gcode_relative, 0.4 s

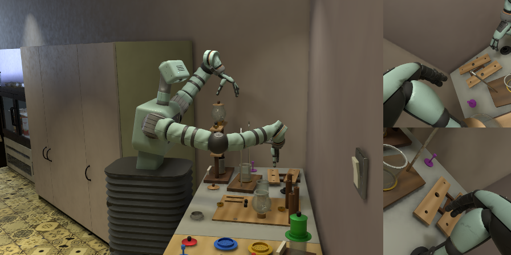R 621 -57 146, 0 0 -100, 6 100 0, 72, tips 13 -3 105, 18 82 105, 3 82 105. L 378 118 452, -11 -2 -99, -96 -24 11, 81, tips 13 10 103, 18 -89 104, 3 -90 105. Base. Camera 602 -1947 697, -19 96 -20, 98 19 -3

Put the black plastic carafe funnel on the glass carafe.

T1 G91 G1 X33.1 Y-6.6 Z-28.1 A0.1 B0.1 C-16.3 S72.2
